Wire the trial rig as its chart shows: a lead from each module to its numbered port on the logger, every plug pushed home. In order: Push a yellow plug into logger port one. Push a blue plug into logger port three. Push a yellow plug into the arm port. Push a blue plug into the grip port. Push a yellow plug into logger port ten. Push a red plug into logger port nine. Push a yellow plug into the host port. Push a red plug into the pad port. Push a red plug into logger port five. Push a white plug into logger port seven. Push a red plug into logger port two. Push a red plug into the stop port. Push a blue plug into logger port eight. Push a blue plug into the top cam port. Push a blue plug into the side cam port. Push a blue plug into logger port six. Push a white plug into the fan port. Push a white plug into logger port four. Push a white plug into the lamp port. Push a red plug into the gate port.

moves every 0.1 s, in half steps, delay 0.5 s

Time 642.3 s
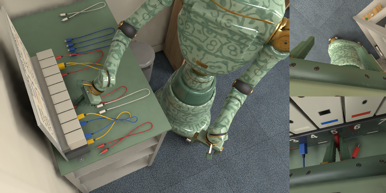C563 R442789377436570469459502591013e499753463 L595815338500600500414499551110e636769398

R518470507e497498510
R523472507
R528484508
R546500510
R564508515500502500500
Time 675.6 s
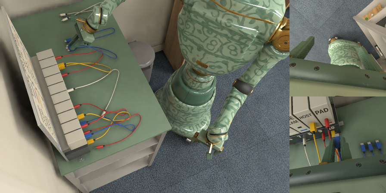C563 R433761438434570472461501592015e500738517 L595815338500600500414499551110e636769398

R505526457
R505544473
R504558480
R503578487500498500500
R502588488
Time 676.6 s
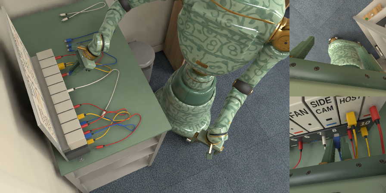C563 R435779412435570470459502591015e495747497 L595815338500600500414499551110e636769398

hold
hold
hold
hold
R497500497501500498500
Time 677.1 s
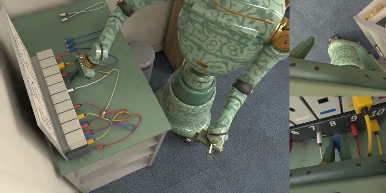C563 R432788410435570469459502591015e496749494 L595815338500600500414499551110e636769398

R493500496
R488500495500500497500
R485500493
R482498493
R484500494
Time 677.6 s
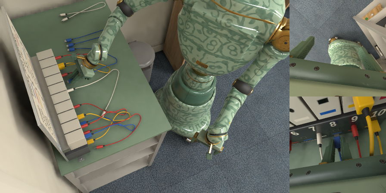C563 R432788410435570470459502591015e496749493 L595815338500600500414499551110e636769398

R481500492
R477500491
hold
hold
R491498498
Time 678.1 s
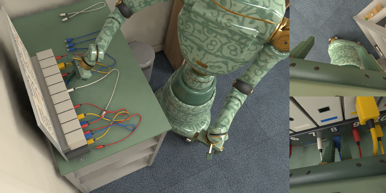C563 R429788408437571470459502591015e495749491 L595815338499600500414499551110e636769398

R496498499
R502498501
R504498501e498496506
R506498502
R506498502500500500500
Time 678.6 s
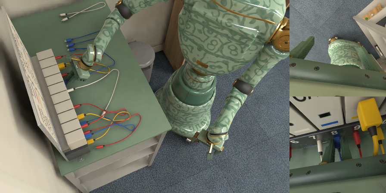C563 R428788408437571470459502591015e494749489 L595815338499600500414499551110e636769398

hold
hold
R504498501500500500510
R506498502500500500507
hold
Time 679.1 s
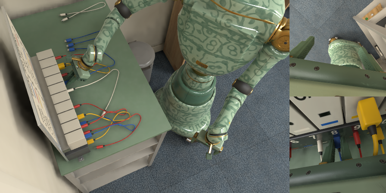C563 R428788408436571470459502591015e494748490 L595815338500600500414499551110e636769398

hold
R503488503
R510466506500500503500
R515440510
R510420513499502502500
R505414515
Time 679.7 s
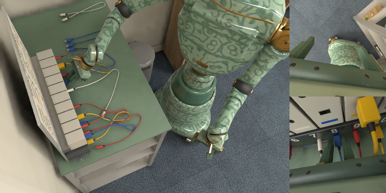C563 R429788408436571470459502591022e494748491 L595815338499600500414499551110e636769398

R501420514e480470514
R500436518
R501450527500502500500
R502468541500504500500
R503482552500506500500
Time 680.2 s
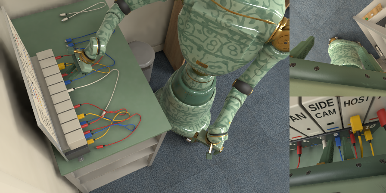C563 R431772411435570470460502591022e492745495 L595815338499600500414499551110e636769398

R503494568500508500500
R503502586500510500500
R505512599501510498500
R505524602501510498500
R505542596500510500500
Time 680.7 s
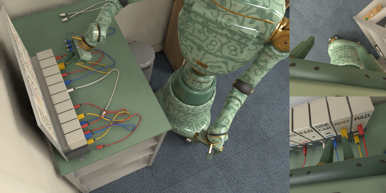C563 R432761419434570471461502592022e490738503 L595815338499600500414499551110e636768398

R504560585502510501500
R503572576502508501500
R503578571500508500500
R505578565500508500500
R505568556500506500500
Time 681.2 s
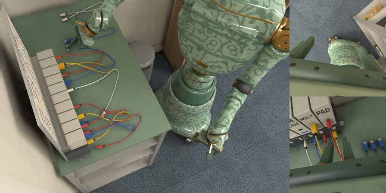C563 R433766443433570476469502595022e502738520 L595815338499600500414499551110e636768398

R505548541
R503522521
R500506506
hold
hold
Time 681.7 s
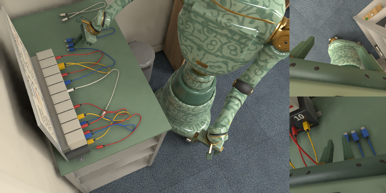C563 R433785460431570481475502597022e516743528 L595815338499600500414499551110e636769398

hold
hold
hold
R500498500
hold
R500498500
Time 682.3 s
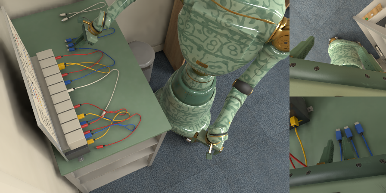C563 R433788463431570481476502597022e518743529 L595815338500600500414499551110e636768398

hold
R498502499500502500500
R487516497502504501500
R477530496502504501500
R475532495
R480526496500502500500
R484520497
R488516498
R493508499
hold
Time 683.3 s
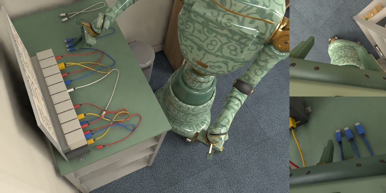C563 R430792462430569483478502597022e516745525 L595815338500600500414499551110e636769398

hold
R502500501500500500478
hold
hold
hold
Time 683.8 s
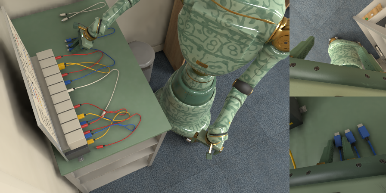C563 R426796461430569484479502598022e514747522 L595815338500600500414499551110e636768398

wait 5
R502502501
hold
hold
R507478501
R515454497
R517434480500498500500e490482512
R514428462500496500500
